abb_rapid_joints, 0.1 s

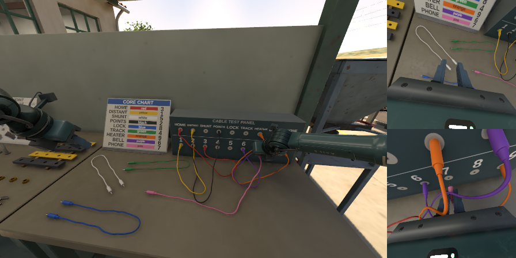R joints 105 36 -121 82 -113 44 63, 674 -233 84, 66 -2 -75, -1 -100 2, 11. L joints 145 90 -122 118 -96 77 29, 445 411 232, 61 -2 -79, -1 -100 1, 26. Torso joints 385. Base. Camera 121 11 465, 90 11 -43, 12 -99 0
T_ROB_R: MoveAbsJ [104.8,35.7,-121.3,81.6,-113.3,43.9,62.8], vmax, fine, tool0;
T_ROB_R: g_MoveTo 10.6;
T_ROB_L: MoveAbsJ [145.5,90.0,-121.9,118.4,-95.9,77.3,29.1], vmax, fine, tool0;
T_ROB_L: g_MoveTo 25.6;
Set_torso [384.7];
Set_base [0.0,0.0,0.0];

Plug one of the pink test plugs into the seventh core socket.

T_ROB_R: MoveAbsJ [104.0,34.6,-120.8,78.8,-111.9,43.2,60.9], vmax, fine, tool0;
T_ROB_R: g_MoveTo 0.2;
Set_base [0.1,-0.1,0.0];
